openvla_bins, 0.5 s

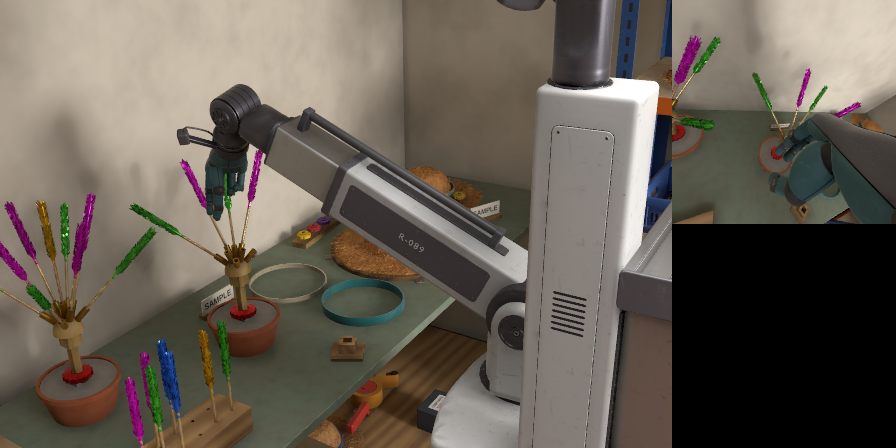R -227 -25 1467, -7 98 21, -25 -22 94, 24, tips 15 28 122, 24 67 123, 7 67 123, -8 31 78, -18 33 70. Base. Camera 1696, -5 -92 -40

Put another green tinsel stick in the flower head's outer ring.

105 193 57 141 117 118 66 128 128 128 128 128 128 128 128 128 128 128 128 128 128 128 128 128 128
